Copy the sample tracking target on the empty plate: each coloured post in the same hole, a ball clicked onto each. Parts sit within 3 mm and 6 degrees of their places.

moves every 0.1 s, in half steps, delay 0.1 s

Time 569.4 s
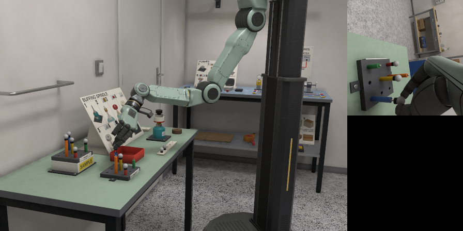C512 R441605596444581485525499403004t520540648i521573650m509554578r486551569e540559667

R501508498
R501510498
R500508500
hold
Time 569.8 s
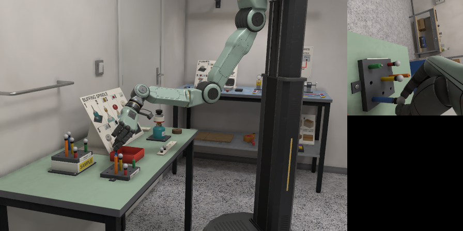C512 R441607595444581485525499403004t520540648i521573650m509554578r486551569e540559667

hold
hold
R502502501496500499500t500510497i502489496
R501506503494500498500t501517495i503482494
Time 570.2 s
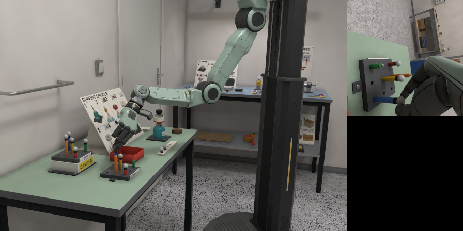C512 R441607595444581483525497403003t519540648i521572650m509554578r486551569e540560667

R499510504494500498500t502519494i504481493m500500499
R499514502494500498500i503481493m500500498r500501499
R499520502
R501524503r500501499
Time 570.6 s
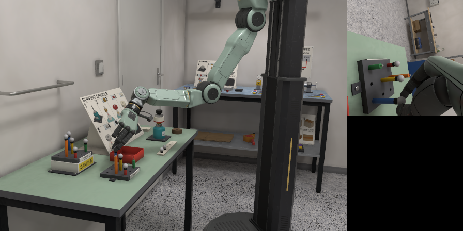C512 R441608596444580480525493403002t517541648i521572650m509554577r486552569e540560668

R502524501499500497500t505518494r500500499
R502520501
R501512503
R499504502504500498500
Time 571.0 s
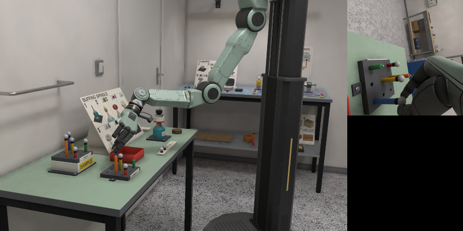C512 R441608596444580479525492403002t517542648i521572650m509554576r486552568e540560668

R500504500
hold
Rt506518494
hold
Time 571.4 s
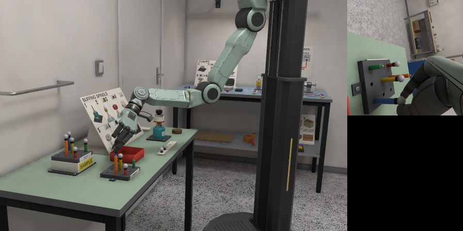C512 R441608596445581480524493403002t518541648i521572650m509554576r486552568e540560668

Rt506516495i503483494m500501499
R500502500502500501500t505513496i502486495
R500498500504500501500t505511497i502488496
R500496500504500501500t504510497i502489497
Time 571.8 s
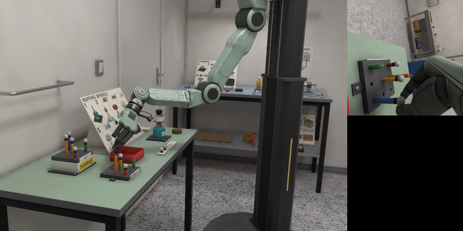C512 R441608596444581481525495403003t519541648i521571650m509555575r486552568e540560668

R500492500t503508498i501492498
R501492498502500501500t502506499i501494499
Rt501505499m500499501
Ri501494498r500500501
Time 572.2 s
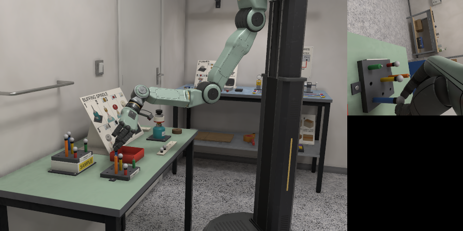C512 R441606596444581483525496403004t521540649i521572650m509554576r486552568e541560668

Rm500499502
hold
R499504502
R500508500t500504499i500496499
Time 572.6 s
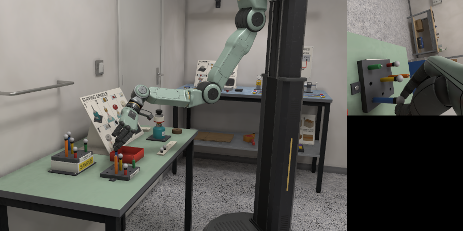C512 R441607596444581483525496403004t521540649i521572650m509553577r486552568e540560668

R500506500t500501500i500499500
Rt500499500i500501500
hold
Rt500499500i500501500
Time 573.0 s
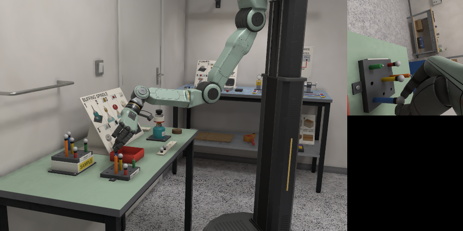C512 R441607596444581483525496403006t520539649i521573650m509553577r486552568e540560668

Rt501499500i500501500
Rt501497500i500503500
Rt501495500i500504500
Rt500496500m500500501r500499502
Rt499498500i499502500m500501504r500498505
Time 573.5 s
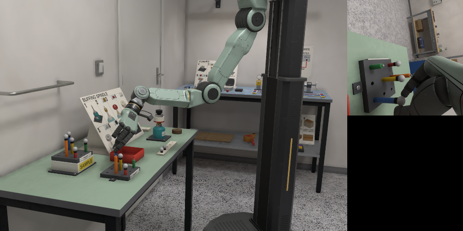C512 R441608596444581483525496403012t521534649i521577650m509553578r487551569e540560668

Rm499500505r500497508
Rt499500500r500498507
Rm500497506r500499505
Rm500498505r500500503
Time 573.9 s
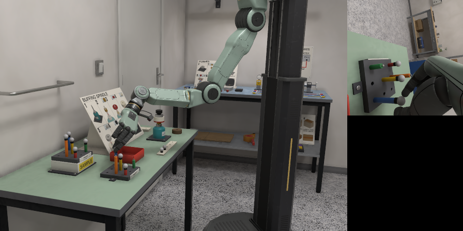C512 R441608596444581483525496403013t520534649i520579650m508552583r487548577e540560668

Rm500499504r500500502
R500496500t500499500i500501500m500500503
R500480500t500497500i500503500m500501502
R504466505m500501502
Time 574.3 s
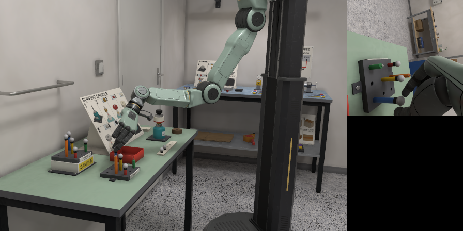C512 R441606596444581483525496403014t520533649i520580650m508551588r487548579e540560668

R519474525501498498500
R538490547501496498500
R552504566500496500500
R560514576502496501500
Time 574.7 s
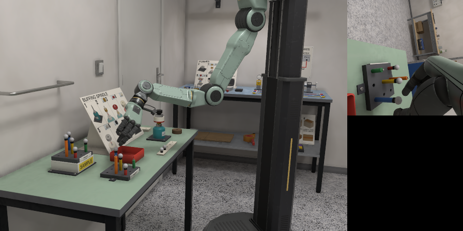C512 R448602605444581482527497404017t520531649i520582650m508552589r487548579e548565673

R561520579503496499500
R561522579
R561522579
R561520579
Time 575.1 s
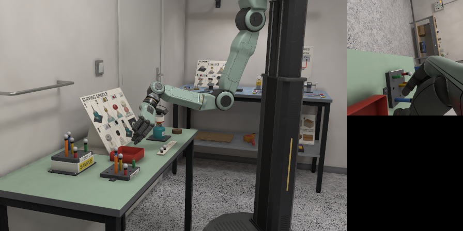C512 R462607622445581481528497404017t520531649i520582650m508552589r487548579e563571682

R559520578503500499500
R558520579504500498500
R558520582504498498500
R557522581503496499500
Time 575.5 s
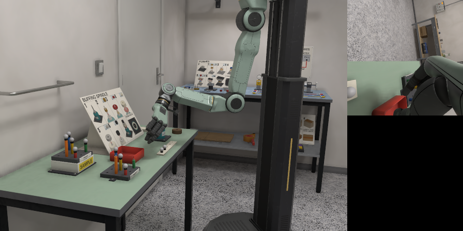C512 R475610640445582482529499404017t520531649i520582650m508552589r487548579e578575687

R557524581503496499500
R555524580501496498500
R547524567501496498500
R533524551
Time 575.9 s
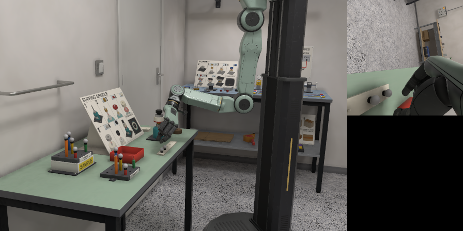C512 R487615656446582480532499405017t520531649i520582650m508552589r487548579e589575689

R517516528503498499500
R506506509
hold
hold
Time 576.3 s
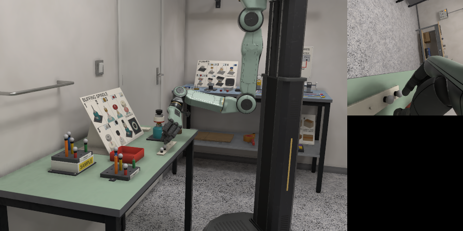C512 R489617660446582481533500406017t520531649i520582650m508552589r487548579e591575689

R503516499
R506532499
R504532501
R502524501
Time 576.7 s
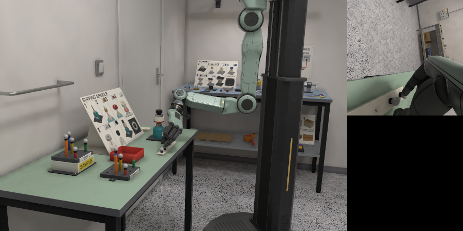C512 R490622660446582481533500406017t520531649i520582650m508552589r487548579e592575688

R500514500
hold
hold
Rt500503500i500497500
Rt500506500i500494500
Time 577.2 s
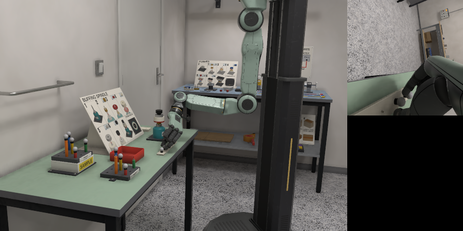C512 R490624660446582481533500406016t520531649i521581650m508552589r487548579e592575688

hold
Rt500505500i501494500
Rt500505500i501494500
Ri501494500
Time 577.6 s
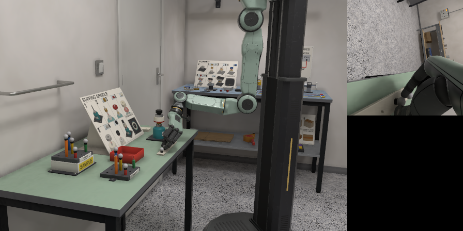C512 R490624660446582481533500406006t520538649i521574651m508552589r487548579e592575688

Rt500502500i500498500
Rt500504498i500495498m500500499
Rt500507498i501493498m500500496r500500497
R500502500i501493498r500500496
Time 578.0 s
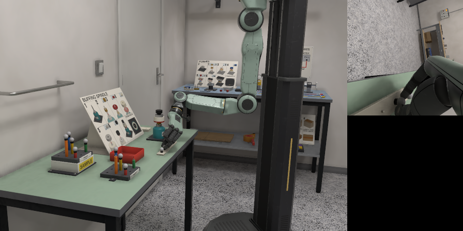C512 R490624660446582481533500406004t520539649i521572650m508552587r487548578e592575688

R500502500t500507498i501493498m500500496
R500502500m500500496r500500497
Rm500500496r500500497
Rm500500496r500500497
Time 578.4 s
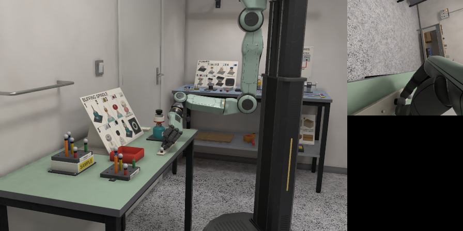C512 R490624660446582481533500406004t519539648i521572650m508552583r487548574e592575688

Rm500500496r500501497
R500500500
R500492500m500501498r500501498
R499480497
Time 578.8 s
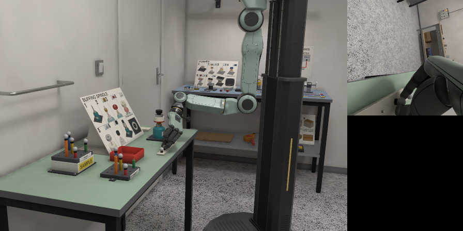C512 R490623660446582481533500406004t520539648i521572650m508553578r487550571e592575688

R493458488r500501498
R485440476500502500500
R474436452
R465440429500502500500
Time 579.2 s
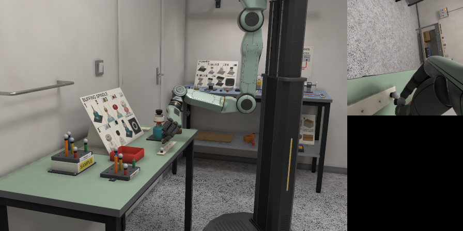C512 R487612654446582482532500405004t520539648i521572650m508553578r487550569e589575689

R457446416500502500500
R457452414498502499500
R455456412497502501500
R454460410499502502500
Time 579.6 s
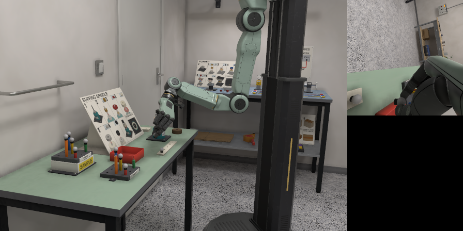C512 R476600633446582483530500405004t520539648i521572650m508553578r487550569e576574686

R454468407499502502500
R452474406497502501500
R450480405497502501500
R450486405499502502500
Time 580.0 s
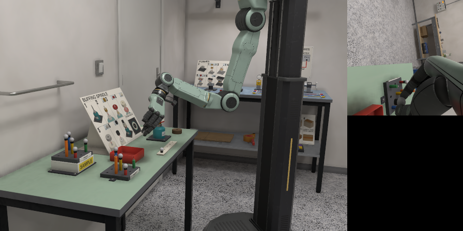C512 R465595612445582484528500404004t520539648i521572650m508553578r487550569e562571679

R452492403499502502500
R452498403
R450504405497502501500
R450510405
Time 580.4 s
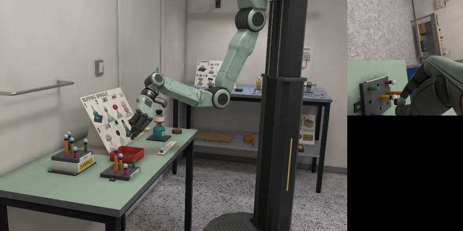C512 R454595590445582485526500403004t520539648i521572650m508553578r487550569e549564668

R452514406499502502500
R457518414
R469528438498502503500
R483534467
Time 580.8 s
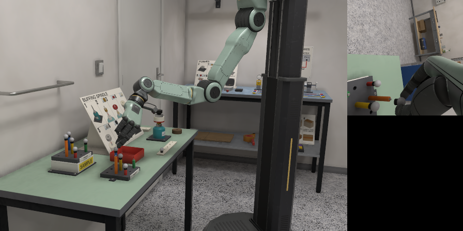C512 R446599575445582486525500403004t520539648i521572650m508553578r487550569e539555657

R495524489
hold
R499502502
hold
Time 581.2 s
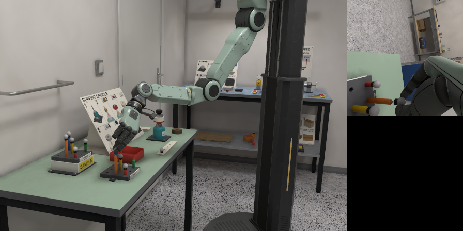C512 R445602573444581485525500403004t520539648i521572650m508553578r487550569e538555656

hold
R501504503
R502508504t502507499
R501510503
